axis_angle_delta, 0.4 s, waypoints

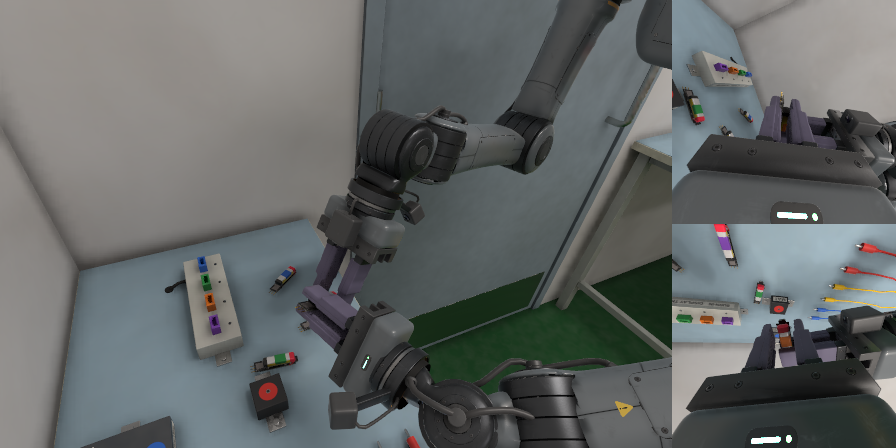R 613 -77 164, 47 16 -87, -32 95 0, 28. L 645 -66 174, 32 -95 0, -47 -16 87, 14. Base. Camera 767 232 547, -36 -71 -61, -90 44 2

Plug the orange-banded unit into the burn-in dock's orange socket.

right position: -0.4 -0.2 1.7; rotation: -0.05 0.83 0.55 0.1
left position: 0.0 0.0 -0.1; rotation: -0.33 0.94 0.00 27.5; gripper: 1.0
base: 0.0 0.0 0.0
